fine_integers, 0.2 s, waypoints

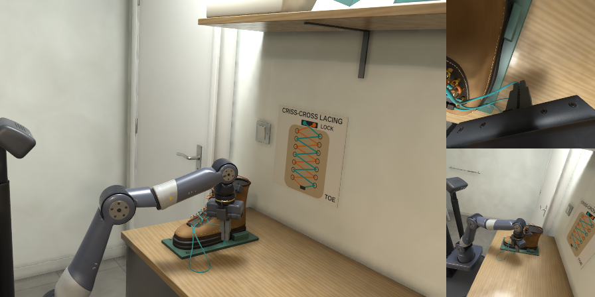R 556 -123 70, 10 0 -100, 63 -77 6, 2. Base. Camera -205 -1167 642, 56 80 -21, 83 -56 6
55641,-12303,7001,29259,10445,1399,180,0,0,0

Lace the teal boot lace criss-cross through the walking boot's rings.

54594,-11478,11757,29667,6340,3045,9,8,-7,-2
